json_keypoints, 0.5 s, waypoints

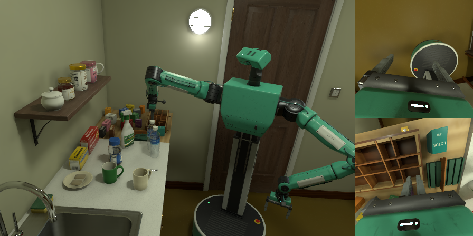R 54 -716 1011, 0 0 -100, 90 43 0, 14. L 290 299 740, 0 0 -100, 0 -100 0, 110. Base. Camera 1565 221 1804, -83 -39 -41, -45 89 6
{"right": {"points": [53.6, -715.3, 1131.4, 38.4, -723.1, 1011.5, 68.9, -708.6, 1011.4]}, "left": {"points": [289.9, 298.4, 859.6, 289.7, 233.7, 739.4, 289.7, 363.7, 739.7]}, "base": [0.0, 0.0, 0.000]}

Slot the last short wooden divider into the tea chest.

{"right": {"points": [159.7, -709.7, 1117.7, 144.8, -716.3, 997.6, 175.3, -701.8, 997.8]}, "left": {"points": [289.1, 298.3, 859.9, 289.0, 233.4, 739.8, 289.0, 363.4, 740.0]}, "base": [-0.1, 0.0, 0.001]}
